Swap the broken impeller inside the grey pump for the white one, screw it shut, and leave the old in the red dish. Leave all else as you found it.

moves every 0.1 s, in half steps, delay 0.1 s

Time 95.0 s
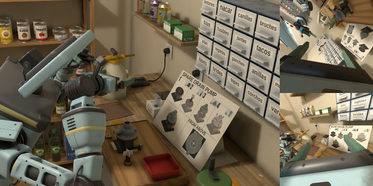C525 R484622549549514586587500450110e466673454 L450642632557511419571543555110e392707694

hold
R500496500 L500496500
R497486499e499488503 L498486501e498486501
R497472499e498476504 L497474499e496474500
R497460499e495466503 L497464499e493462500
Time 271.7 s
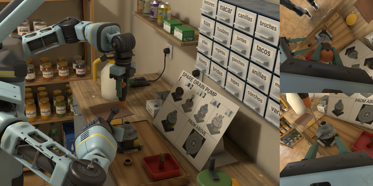C525 R484683551528553580594500467056e469646430 L487654581500600500546500589032e429602630

L501500497500382500500
L501500497501382502500
L501500497503382501500e496478491
L501500497502380499500
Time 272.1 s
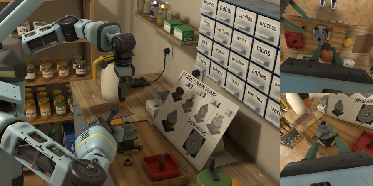C525 R484683551528553580594500467056e469646430 L487654581500600500462500592032e428599629

L502498496500380500500
L503500498501382502500
L504500500501382502500
L504504500502408499500
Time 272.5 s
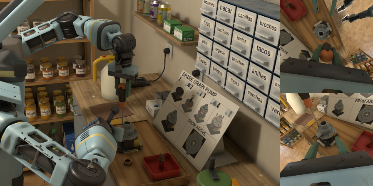C525 R484683551528553580594500467056e469646430 L488654580500600500404500527032e428595627

L502510499502456499500
L499510498500490500500
hold
hold
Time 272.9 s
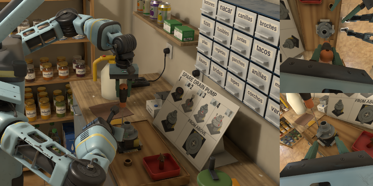C525 R484683551528553580594500467056e469646430 L488654580500600500401500485032e428593626

hold
hold
L498508501498550501500
L498508501498600501500
L497506502497620499500e500516512
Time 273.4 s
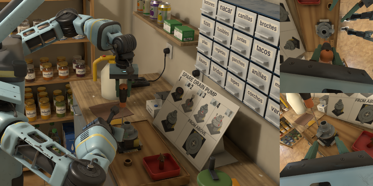C525 R484683551528553580594500467056e469646430 L488654580500600500400500499032e428594626

L497506502497622499500
L497506502499620498500
L498506504499620498500
L500506504497620499500
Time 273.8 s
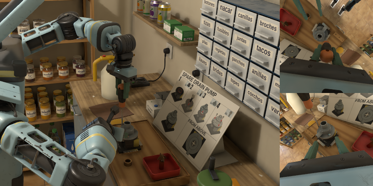C525 R484683551528553580594500467056e469646430 L487654580500600500437500577032e428598628

L500506504497620499500
L502506503497618499500
L502506503497616499500
L504506502497616499500e500512507
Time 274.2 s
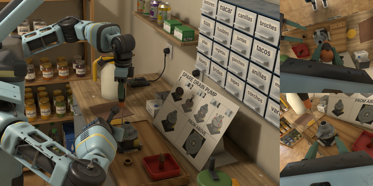C525 R484683551528553580594500467056e469646430 L487655581499600500520500598032e429602630

L504506502497616499500
L504506502497616499500
L506508501497614499500
L506508501497614499500
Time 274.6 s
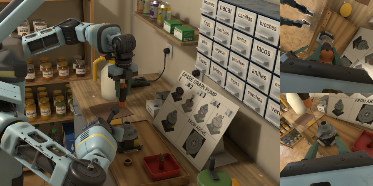C525 R484683551528553580594500467056e469647430 L487655582499600501582500558032e429604630

L504508500497616499500
L504508500497616499500
L505508497497616499500e503510501
L505508497497616499500e502508499
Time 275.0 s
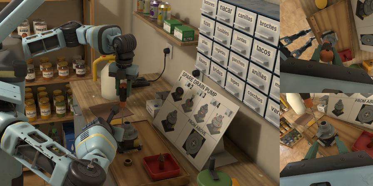C525 R484683551528553580594500467056e469646430 L488655582500600501594501466032e430607630

L504508495497618499500
L501508494497620499500
L501508494497622499500
L501508497497594499500
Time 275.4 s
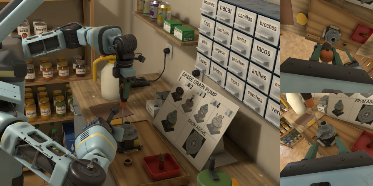C525 R484683551528553580594500467056e469646430 L489655581500600501534501406032e431609629

L501508497498546501500
hold
hold
hold
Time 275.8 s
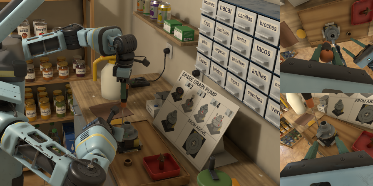C525 R484683551528553580594500467056e469646430 L489655581500600501493501400032e431610629

L500500500
L500496500497492499500
L499494503499452498500
L499494503500408500500
L499498503500386500500
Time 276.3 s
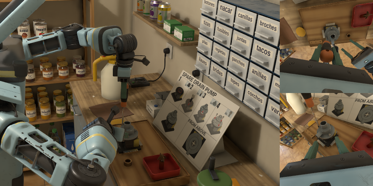C525 R484683551528553580594500467056e469646430 L489654581500600500508500400032e431609630

L499500503500382500500e497486502
L498500504500384500500
L497500502500386500500
L496500500500388500500
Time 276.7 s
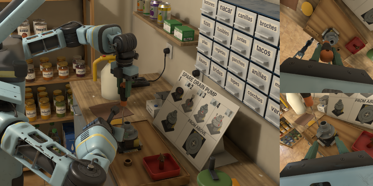C525 R484683551528553580594500467056e469647430 L489654582500600500582500442032e430607630

L497500499500388500500
L497500499501388502500
L497500499501386502500e496484498
L497500499500388500500
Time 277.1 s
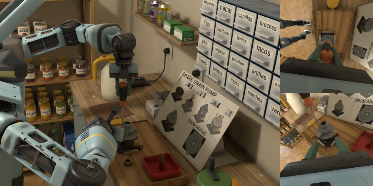C525 R484683551528553580594500467056e469646430 L488654582500600500597500523032e429605630

L496500498500388500500
L496502498501386502500
L498500497503384501500
L500498496502382499500
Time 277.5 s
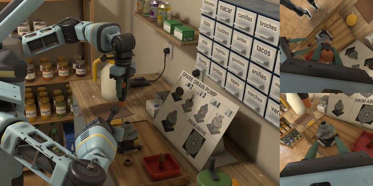C525 R484683551528553580594500467056e469646430 L487654581500600500546500589032e429602630

L500498496500382500500e496478493
L501500497500382500500
L502500496502382499500
L503502498501382502500
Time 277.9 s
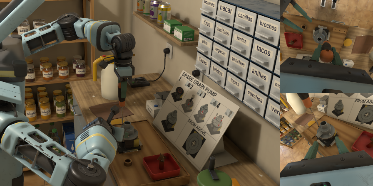C525 R484683551528553580594500467056e469646430 L487653580500600500459500591032e428598629

L503498498501382502500
L503500498501380502500
L503500498502382499500
L503504501502412499500
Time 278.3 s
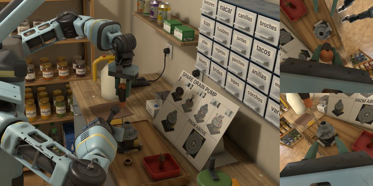C525 R484683551528553580594500467056e469646430 L488654580500600500403500525032e428595627

L500510500500460500500
L500510500
hold
hold
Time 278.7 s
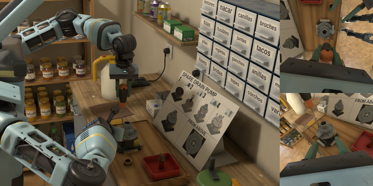C525 R484683551528553580594500467056e469646430 L488654580500600500401500485032e428593626

hold
L500508500500510500500
L498508501500552500500
L497508499500596500500e501512509
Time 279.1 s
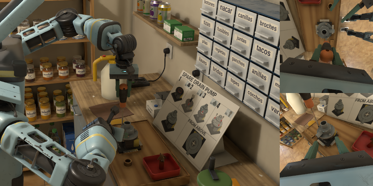C525 R484683551528553580594500467056e469646430 L488654580500600500400500492032e428593626

L497506502497616499500e502514511
L497506502497620499500
L498506504497620499500
L499506503497620499500
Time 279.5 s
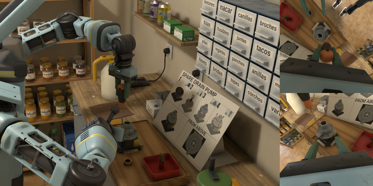C525 R484683551528553580594500467056e469647430 L487655580500600500428500570032e428596628

L499506503499622498500
L499506503499620498500
L500506504497618499500
L503506505497616499500
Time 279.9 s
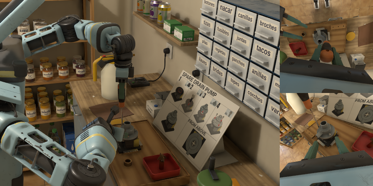C525 R484683551528553580594500467056e469646430 L487655581500600501510499600032e429600629

L504506502497614499500e500514504
L504506502497616499500
L504506502497616499500
L506506501497614499500
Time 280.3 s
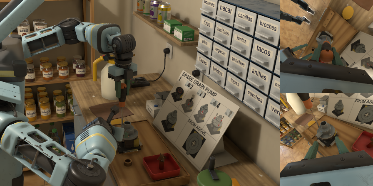C525 R484683551528553580594500467056e469646430 L487655582499600501575500566032e429603630

L504506500497616499500
L504506500497614499500
L503506498497614499500e501510502
L505508497497616499500
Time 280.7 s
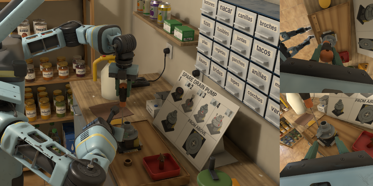C525 R484683551528553580594500467056e469646430 L488655582500600501597500477032e430607630

L504508495497618499500
L504508495497618499500
L502508496497620499500
L501508494497622499500
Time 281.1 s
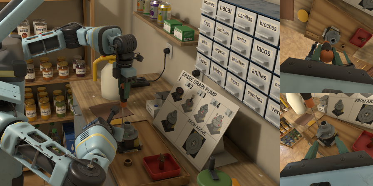C525 R484683551528553580594500467056e469646430 L489655581500600501545501411032e430608630

L501508497497594499500
L501508497498546501500
hold
hold
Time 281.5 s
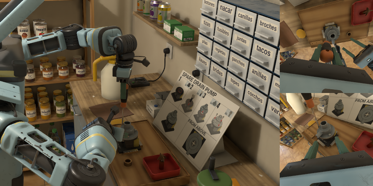C525 R484683551528553580594500467056e469646430 L489655581500600500493500400032e431610629

hold
L500500500
L500494500498494501500
L500494500500452500500
L499496503500406500500e495484503
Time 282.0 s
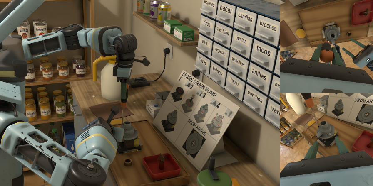C525 R484683551528553580594500467056e469646430 L489654581500600500500500400032e431610629

L498500504500386500500
L498498504500382500500
L498498504500384500500
L497500502500386500500
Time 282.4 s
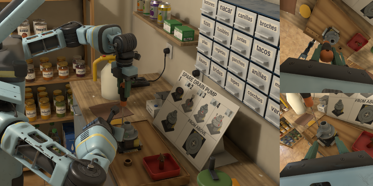C525 R484683551528553580594500467056e469646430 L489654582500600500575500434032e430607630

L497502499500388500500
L497500499500388500500
L497500499501388502500
L497500499501388502500e496482498
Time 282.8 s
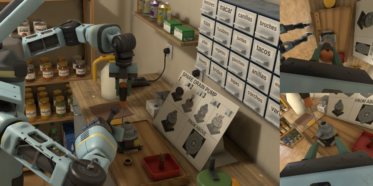C525 R484683551528553580594500467056e469646430 L488654582500600500599500513032e429606631

L497500499502388499500
L497498499502388499500
L498500497500386500500
L500500496501382502500
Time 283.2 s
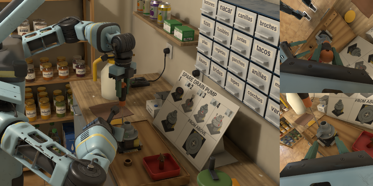C525 R484683551528553580594500467056e469646430 L487654581500600500555500583032e429602630

L500500496501382502500
L500500496500382500500
L500500496502382499500e496478493
L501500497501380502500
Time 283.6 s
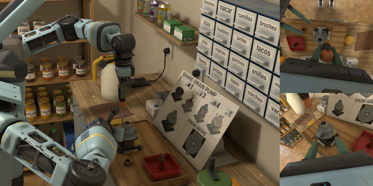C525 R484683551528553580594500467056e469646430 L487654580500600500470500595032e428599629

L503500498500382500500
L503500498502382499500
L503500498503382501500
L504498500501382502500
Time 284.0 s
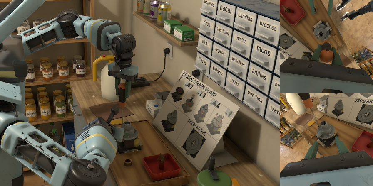C525 R484683551528553580594500467056e469647430 L488654580500600500411500546032e428595627

L502504499500412500500
L500510500500460500500
L500512500
L500508500
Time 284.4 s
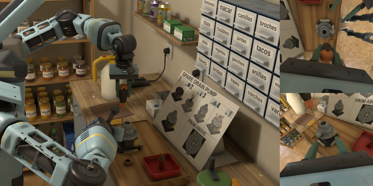C525 R484683551528553580594500467056e469646430 L488654580500600500401500485032e428593625

hold
hold
L500508500500508500500
L500508500500536500500
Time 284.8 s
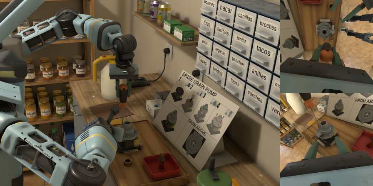C525 R484683551528553580594500467056e469647430 L488654580500600500401500486032e428593625

L498508501497566499500e500508507
L498508501497580499500
L498506501499584498500
L498506501499584498500
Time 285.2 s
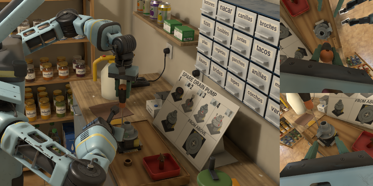C525 R484683551528553580594500467056e469646430 L488655580500600500405500532032e428594626

L499506503497584499500
L499506503497584499500
L499506503499584498500
L501506502499584498500
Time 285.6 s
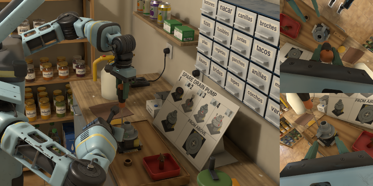C525 R484683551528553580594500467056e469646430 L487655580500600500436500576032e428597628

L501506502499582498500
L501506502497582499500
L502506503497584499500
L502506503497584499500
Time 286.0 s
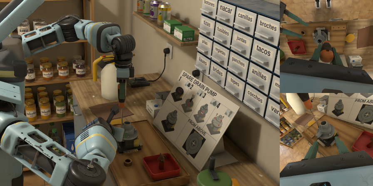C525 R484683551528553580594500467056e469646430 L487655581499600501499499600032e429600629

L502506503497584499500e500510507
L503506501497584499500
L503508501499584498500
L503508501497586499500
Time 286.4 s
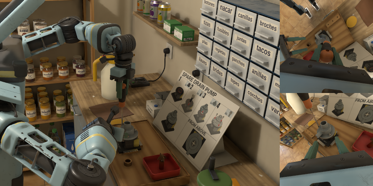C525 R484683551528553580594500467056e469647430 L487655581499600501557500582032e429602630

L504508502497582499500
L503508501497564499500
L502508499497544499500
L500500500500488500500
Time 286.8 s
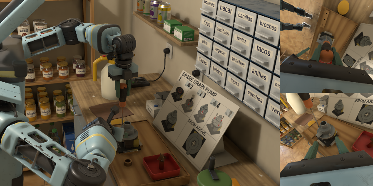C525 R484683551528553580594500467056e469647430 L488655582500600501589500545032e429604630

hold
hold
hold
L500500500500500500500
L500498500
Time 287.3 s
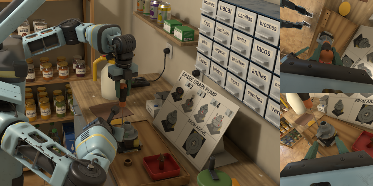C525 R484683551528553580594500467056e469647430 L488655582500600501585500553032e429604630

L502494499
L503490501500490500500
L507488503500462500500
L512490507500434500500
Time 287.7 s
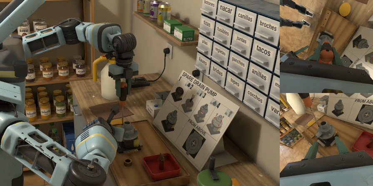C525 R484683551528553580594500467056e469646430 L488653582499600501581500559032e429604630

L517492508502412499500
L521494510502400499500
L523494509502396499500
L523496506502394499500
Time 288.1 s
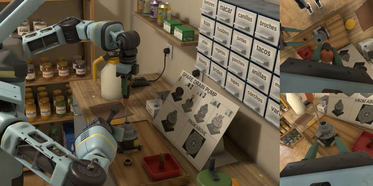C525 R484683551528553580594500467056e469646430 L492652584499600501526500597032e430602628

L524496501502392499500e506486477
L526498495502392499500e509486473
L525498487502394499500e509490470
L521502481502394499500e510494467
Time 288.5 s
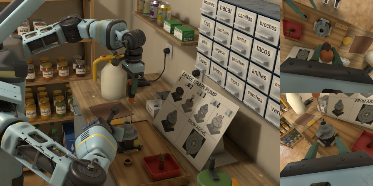C525 R484683551528553580594500467056e469647430 L497651584500600501447499585032e431599623

L518500479501394497500
L514502477499392498500
L514504477500394500500
L513502480501402502500
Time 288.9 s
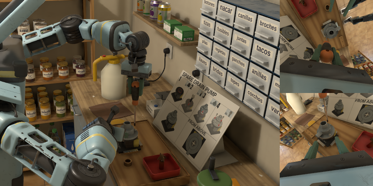C525 R484683551528553580594500467056e469646430 L501651579500600500402500520032e433598616

L510500482500422500500
L505502490500448500500
L502500496500476500500
L500500500500494500500
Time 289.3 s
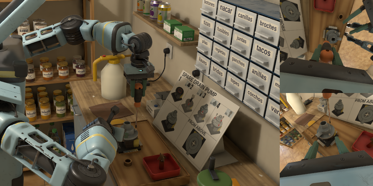C525 R484683551528553580594500467056e469647430 L503651576500600500405500470032e435597611

hold
L500500500500500500500
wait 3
L499504498
L499508498
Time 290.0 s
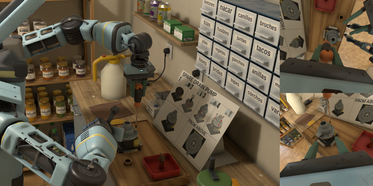C525 R484683551528553580594500467056e469647430 L503651576500600500405500469032e435597611

L497514499
L498516501
L500510500
hold
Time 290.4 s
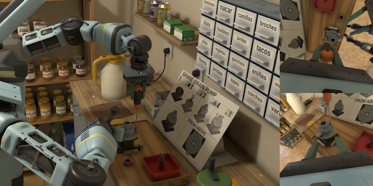C525 R484683551528553580594500467056e469647430 L503654575500600500405500469032e435598612

hold
L498508501500550500500
L497510499500600500500
L497510502498616501500
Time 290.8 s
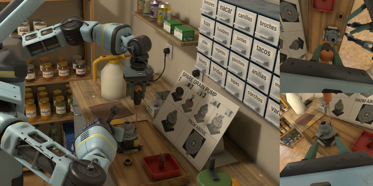C525 R484683551528553580594500467056e469647430 L503654575500600500401500483032e435599612

L498510504498618501500
L498510504498620501500
L498510504500620500500
L499510503499620498500
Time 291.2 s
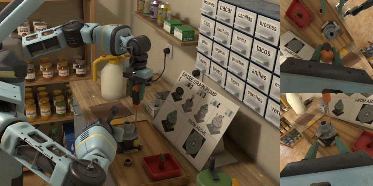C525 R484683551528553580594500467056e469647430 L502654576500600500425500566032e436601614

L500510504499620498500
L502510503498616501500e499508506
L502510503498614501500
L502510503499614498500
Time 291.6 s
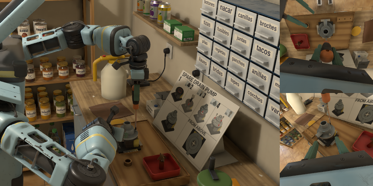C525 R484683551528553580594500467056e469647430 L501654577500600500504500600032e436603615

L502510503497616499500
L504510502497614499500
L506510501497614499500
L504510500497614499500
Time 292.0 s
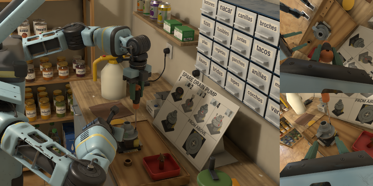C525 R484683551528553580594500467056e469647430 L502654577500600501578500563032e436605616

L504510500497614499500
L504510500497616499500
L503510498498614501500
L503510498498614501500
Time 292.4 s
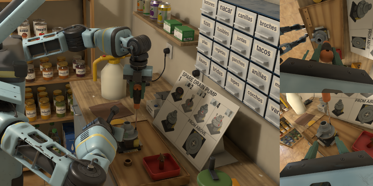C525 R484683551528553580594500467056e469647430 L502654578500600500600500493032e436607616

L502510496498614501500
L502510496498616501500
L501510497498616501500
L501510497498596501500
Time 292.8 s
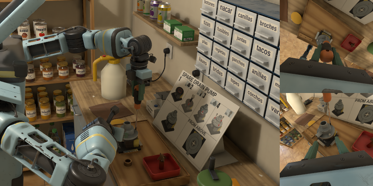C525 R484683551528553580594500467056e469647430 L503654577500600501551500414032e437609615

L499510498498550501500
hold
L500510500
hold
